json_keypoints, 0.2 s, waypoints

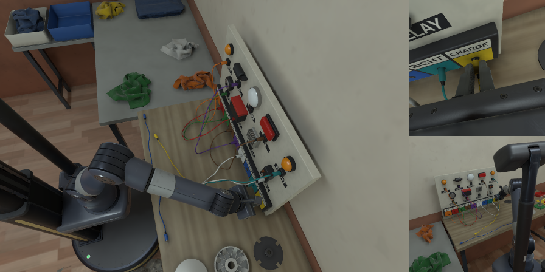R 676 -237 72, 71 2 -71, 1 -100 -2, 11. Base. Camera 394 -395 925, 17 49 -86, 96 -27 4
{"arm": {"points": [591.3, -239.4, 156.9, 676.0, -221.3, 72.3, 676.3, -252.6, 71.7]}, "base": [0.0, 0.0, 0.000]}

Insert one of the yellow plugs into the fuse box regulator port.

{"arm": {"points": [601.3, -239.3, 156.5, 686.8, -227.4, 72.6, 686.9, -247.4, 72.2]}}
